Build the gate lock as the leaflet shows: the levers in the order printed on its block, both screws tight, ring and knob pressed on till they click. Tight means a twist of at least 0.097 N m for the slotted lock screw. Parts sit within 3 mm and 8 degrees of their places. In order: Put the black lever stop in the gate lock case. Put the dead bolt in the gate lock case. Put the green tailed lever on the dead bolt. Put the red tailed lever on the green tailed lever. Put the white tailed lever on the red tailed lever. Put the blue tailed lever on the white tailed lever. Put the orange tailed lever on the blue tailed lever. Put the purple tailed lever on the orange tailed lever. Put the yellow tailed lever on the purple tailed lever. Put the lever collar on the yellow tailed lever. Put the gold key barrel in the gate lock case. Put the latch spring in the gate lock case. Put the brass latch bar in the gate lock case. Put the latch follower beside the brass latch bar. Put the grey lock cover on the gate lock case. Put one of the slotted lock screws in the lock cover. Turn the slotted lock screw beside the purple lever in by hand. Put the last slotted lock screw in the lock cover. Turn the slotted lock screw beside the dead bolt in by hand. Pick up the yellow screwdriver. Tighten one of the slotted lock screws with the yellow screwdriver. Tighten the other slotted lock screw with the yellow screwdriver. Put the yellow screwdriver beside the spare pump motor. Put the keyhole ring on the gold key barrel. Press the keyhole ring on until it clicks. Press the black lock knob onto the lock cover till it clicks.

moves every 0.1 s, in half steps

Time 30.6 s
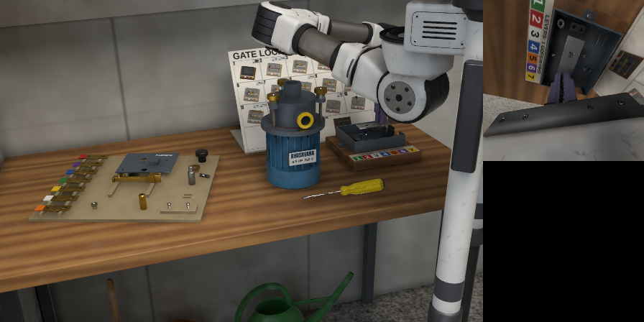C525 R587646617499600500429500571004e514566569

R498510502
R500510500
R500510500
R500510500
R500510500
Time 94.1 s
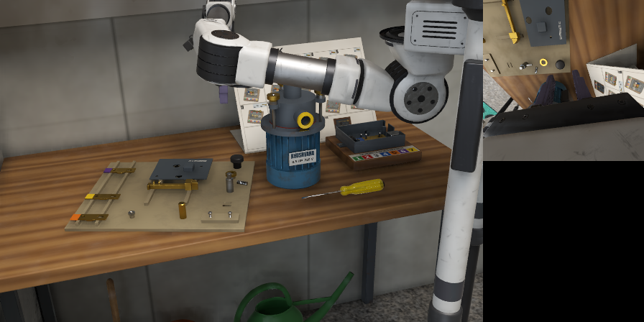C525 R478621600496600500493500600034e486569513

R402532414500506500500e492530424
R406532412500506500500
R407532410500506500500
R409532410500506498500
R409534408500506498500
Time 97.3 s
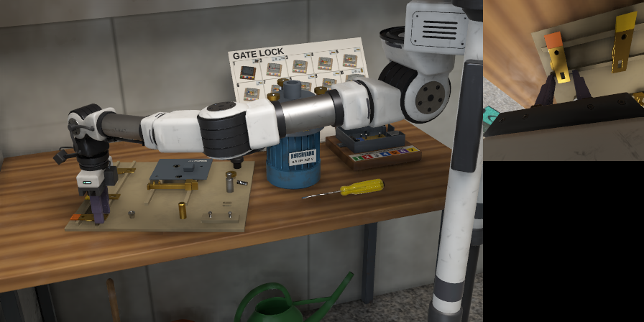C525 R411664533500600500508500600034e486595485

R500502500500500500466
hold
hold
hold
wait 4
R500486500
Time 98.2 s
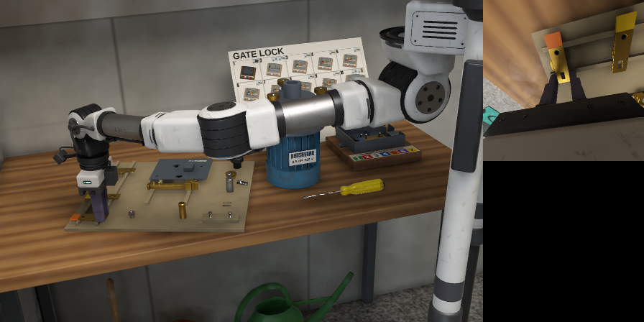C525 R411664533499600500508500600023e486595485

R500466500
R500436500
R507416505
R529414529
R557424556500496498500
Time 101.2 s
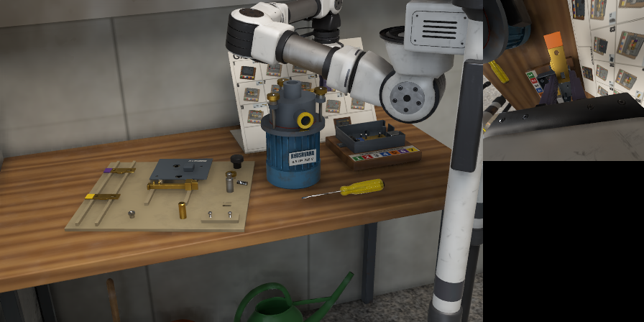C525 R553624625499600500480500598023e500567553

R616558479500496498500
R614562477500496498500
R608568476500494500500
R594566475500494500500
R572560480
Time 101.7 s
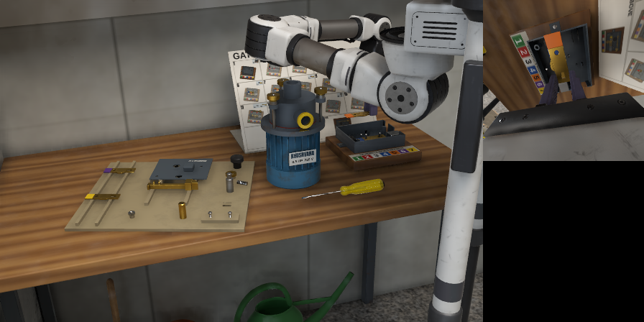C525 R582641619499600500475500597023e510573567

R543552489500498498500
R516544496
R502524500
R500508500
hold
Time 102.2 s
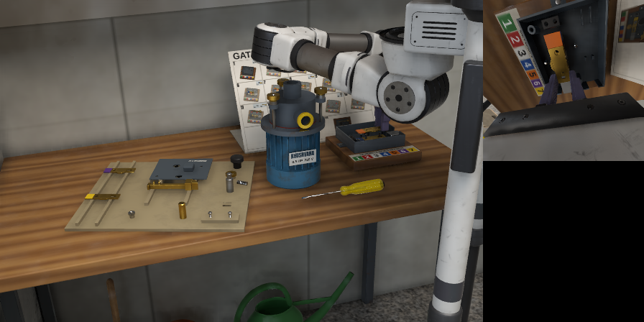C525 R588650618500600500474500597023e513577571

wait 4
R500502500
R498506500
R498510500500500502500
R500510500
R500510500
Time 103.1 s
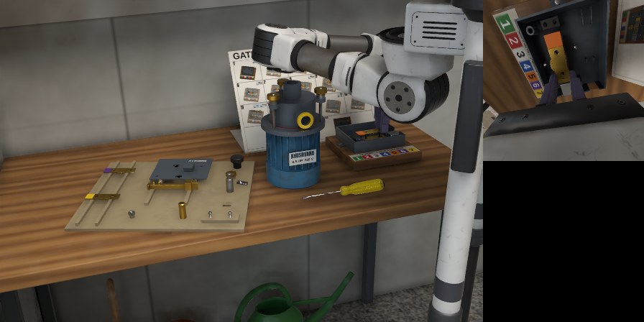C525 R588652618499600500475500597023e513578571

R500512500
R500512500
R500510500
R500510500
R500510500
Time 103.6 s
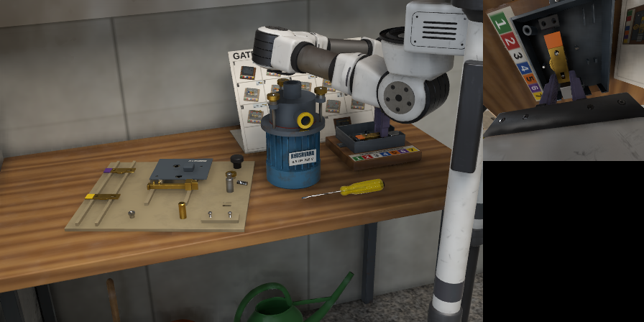C525 R588655618499600500475500597023e513579571

R500508500
hold
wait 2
R500502500500500500510
R500502500500500500506
hold
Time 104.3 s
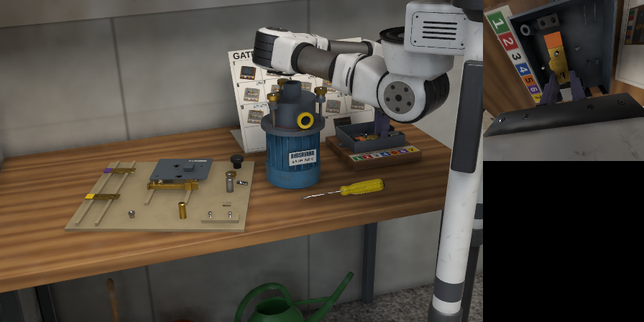C525 R588656618499600500475500597023e513580571

hold
hold
hold
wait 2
R500476500
R498452500500500500505
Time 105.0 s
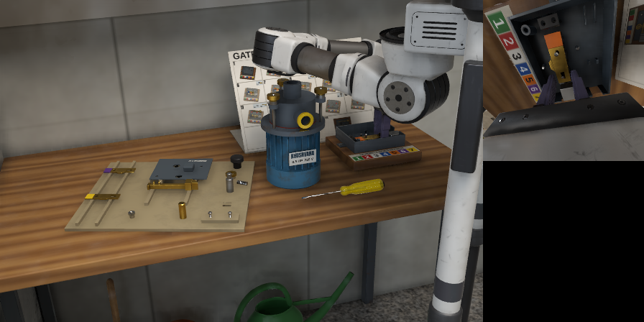C525 R588655618499600500475500597029e513579571

R494432501
R484426504500502500500
R444442520500504500500
R400464537500506502500
R376478546500508504500
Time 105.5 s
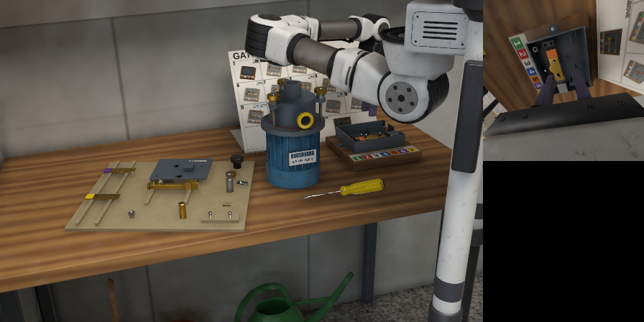C525 R576639622499600500477500597034e508571564

R374480546500508504500
R374480542500508504500
R371480537500508504500
R368480527498508504500
R367482519498508504500
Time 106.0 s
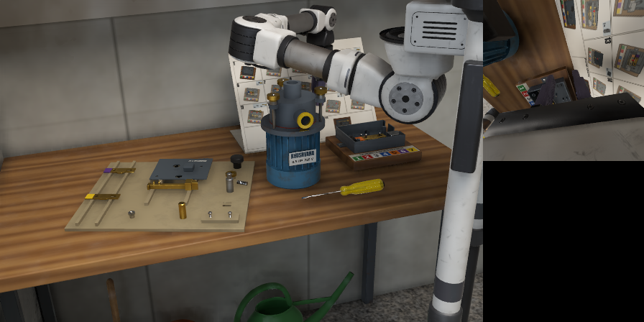C525 R541634632496600500485500599034e500570554

R366486509500508504500
R365490497500506504500
R365496485500506504500
R369500476500508504500
R370502468500508504500
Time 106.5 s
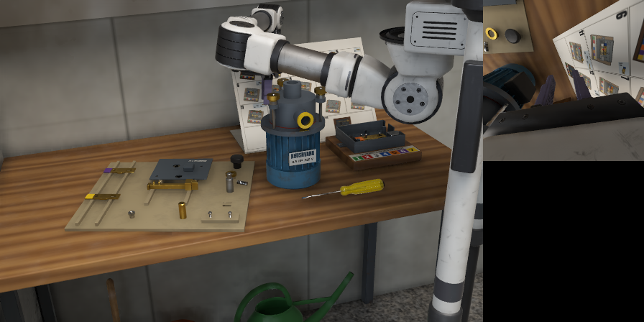C525 R505632630493600500492499600034e493570541

R371506462500508504500
R373510458500506504500
R374512454500506504500
R376516452498508504500
R378520449498508504500
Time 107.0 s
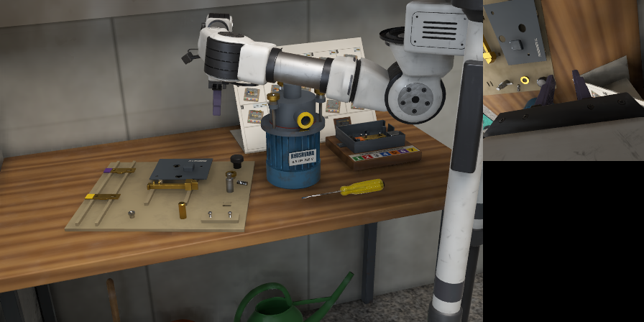C525 R471635618491600500499500600034e488573529

R378522449500506504500
R377522447500506504500
R377522447500506504500
R378524449500506504500
R378526449500506504500
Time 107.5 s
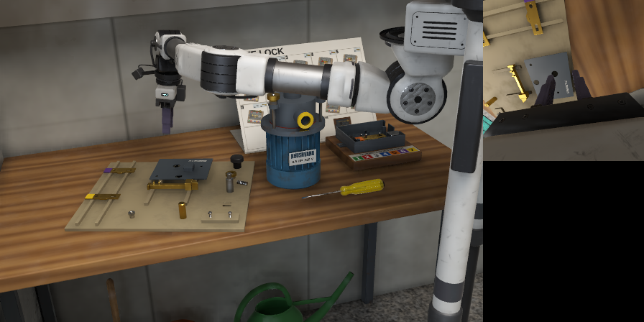C525 R438641604488599501505499600034e486578523

R382526453500508504500
R401536463498506504500
R427546474498504504500
R460552486
R488546497
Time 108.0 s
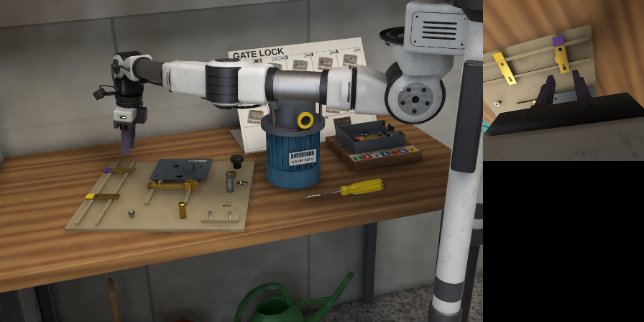C525 R416652594487599501509500600034e487587530

R500528504
hold
hold
hold
hold
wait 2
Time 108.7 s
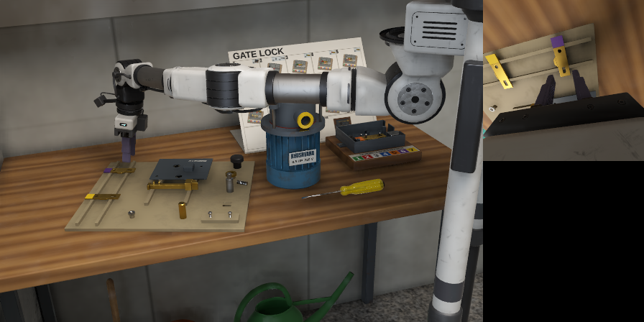C525 R416655595486599501509500600034e487588530

R500518500
R500534502500498500500
R500538502
R500530502
R502524500
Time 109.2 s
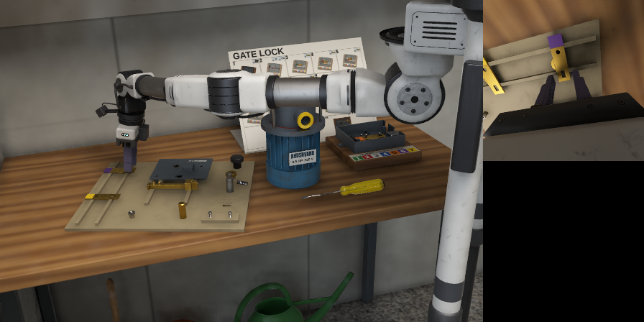C525 R416663595486599501508500600034e488592532

R500518502
R500510500
hold
R500500500
R500500500500500500466
hold
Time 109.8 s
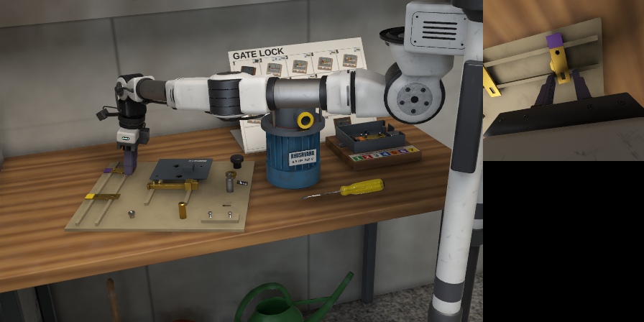C525 R416665595486599501509500600034e488593532

hold
hold
hold
hold
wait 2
R500482500
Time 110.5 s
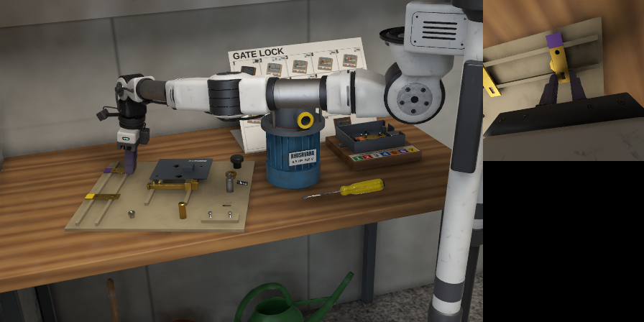C525 R416665595486599501508500600023e488593532

R500460500
R500432500
R508416503
R542416517500498500500
R580430533500496500500
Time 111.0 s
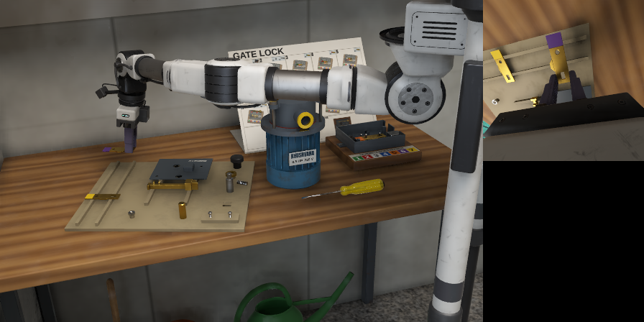C525 R419647597486599501508500600023e487584528

R605452543500494500500
R618468547500492498500
R625476552500492498500
R627476552500494498500e503486508
R627478554500494498500e506490517
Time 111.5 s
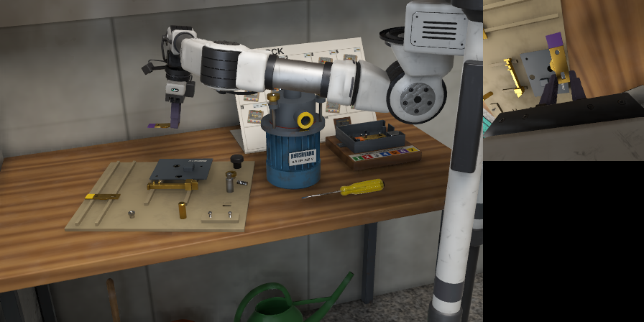C525 R450637609485599500502500600023e486575524

R625480554500492498500e510486531
R625480554500492498500e513482541
R626482550500494498500e515482543
R626486548500494498500
R628490546500494500500
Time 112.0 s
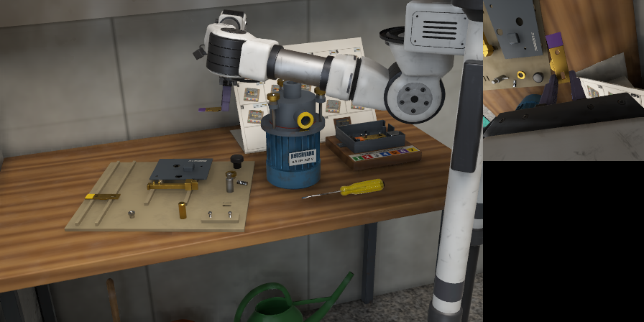C525 R483632623486599499495500600023e490571534

R629494542500492500500
R631498536500492498500
R632502528500494498500
R633508519500494500500
R634512509500492500500
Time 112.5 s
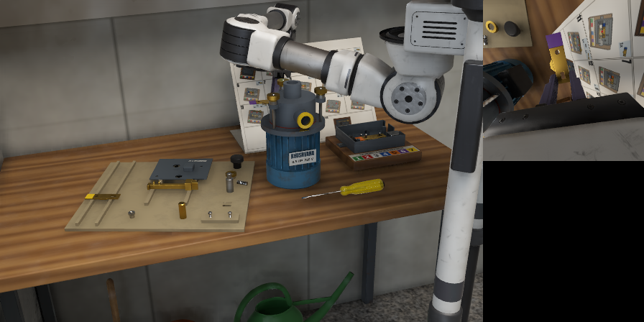C525 R519632632486599498489500599023e497569549

R635516499500492500500
R633520487500492498500
R631524479500492498500
R629526469500494498500
R629526463500494500500
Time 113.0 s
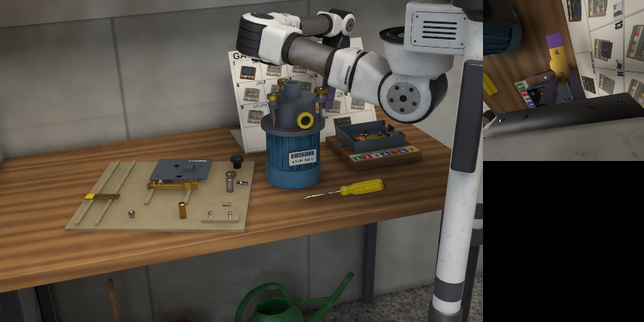C525 R554638628486599497482500598023e505570561

R626524460500492500500
R622524458500492498500
R610526461500494498500
R591526468500496500500
R554532482e529524529
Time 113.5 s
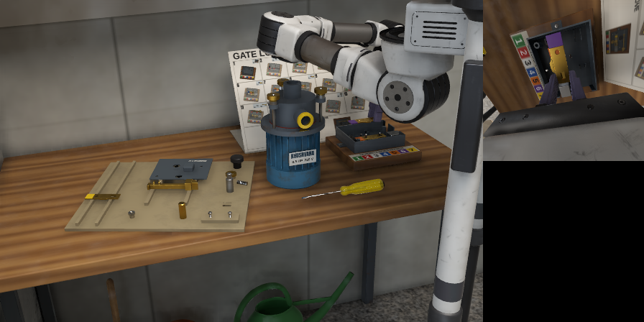C525 R585645618486599497476500597023e517572574

R521536494
R504526500500498498500
hold
R500500500500500500500
hold
hold
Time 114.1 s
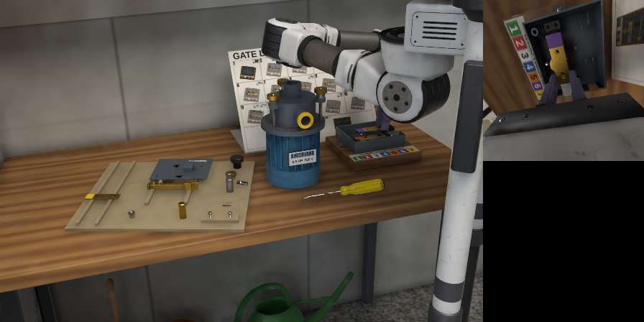C525 R587650618486599496475500597023e519576576

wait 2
R500502500
R500506500498498502500
R500510500
R500510500
R500510498
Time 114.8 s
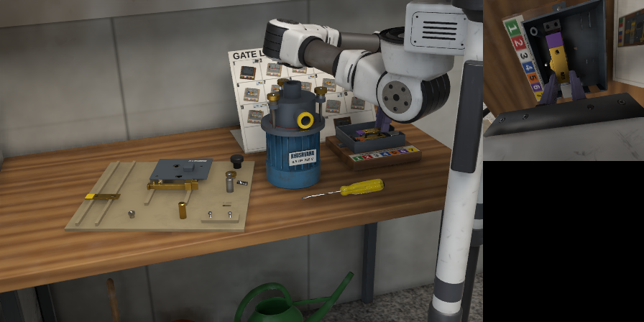C525 R587652618485599496474500597023e520577576

R500510498
R500510500
R500510500
R500510500
R500510500
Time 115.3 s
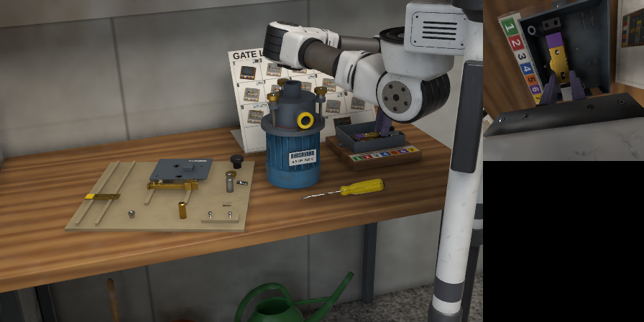C525 R587655617485599496474501597023e520578576

R500508500
hold
hold
R500500500
hold
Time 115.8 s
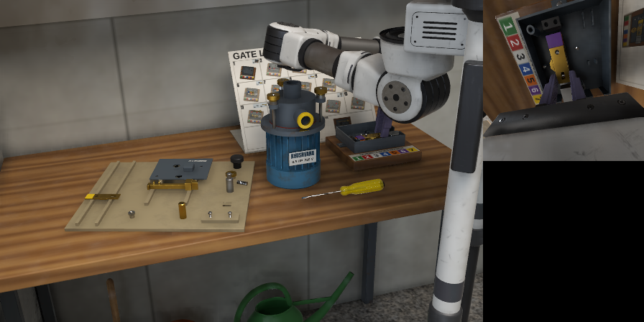C525 R587655617485599496474500597023e520578577

hold
hold
R500500500500500500510
R500500500500500500506
hold
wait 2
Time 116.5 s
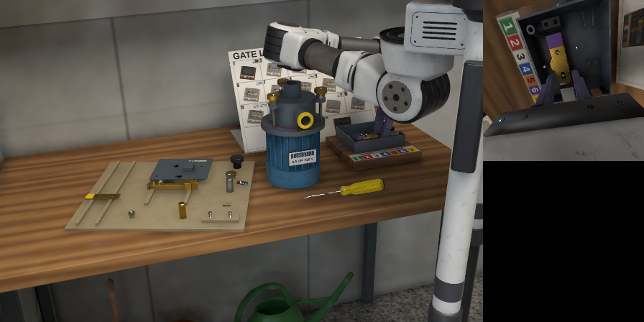C525 R588655617485599496474500597030e520578577

hold
hold
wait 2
R500480500
R498456500500500500505
R492434501
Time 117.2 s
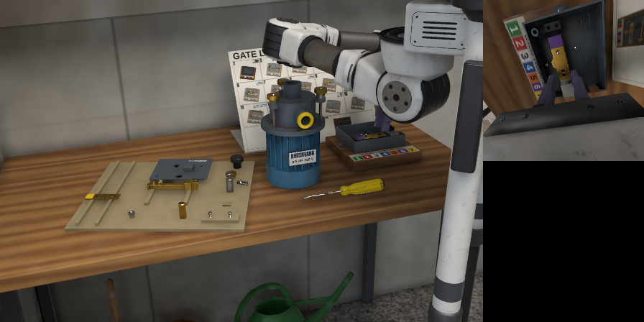C525 R587649617485599496474500597030e519576576

R480424502
R443426510500502500500
R403436517500506500500
R384444521500506500500
R379446520500506500500
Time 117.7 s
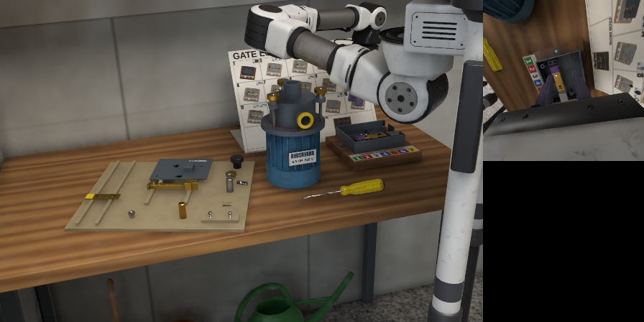C525 R566631621486599496478500597034e509567565

R379448518500506500500
R377452516500506500500
R374458510500506502500
R374464504500506502500
R373470498500506500500
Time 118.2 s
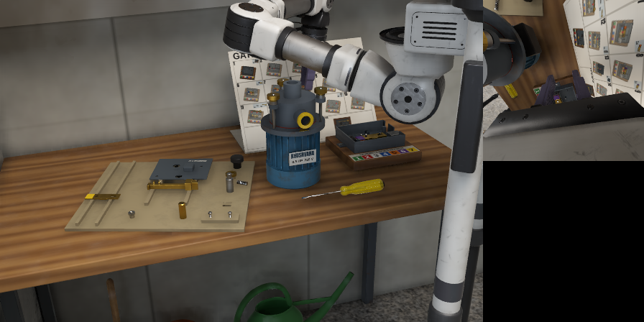C525 R533619624486599498483500599034e498563548

R370476490500506500500
R369486480500506502500
R370494470500506502500
R373502462500508502500
R376510455500508500500
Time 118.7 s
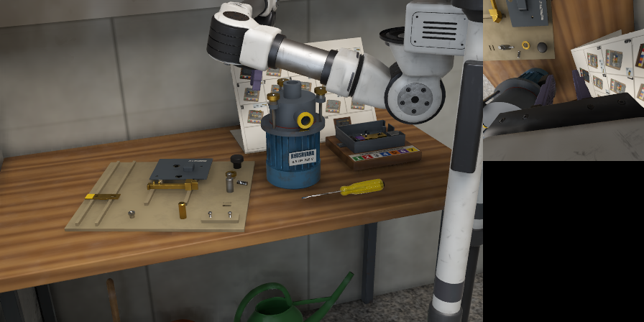C525 R498617616486599499490500600034e491563530

R380518449500506500500
R383522443500506500500
R386526438500506502500e484524431
R390530436500506502500e487526437
R392534434500506500500e490526443
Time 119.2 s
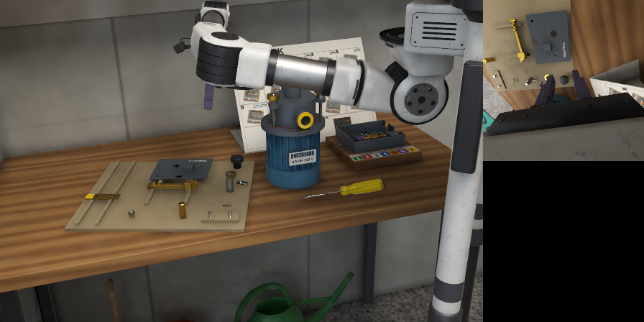C525 R467624600486599500496500600034e486569512

R394534431500506500500e494522442
R393536429500506502500e496524446
R393536427500506502500e497526454
R395536427500506500500
R395536429500506500500
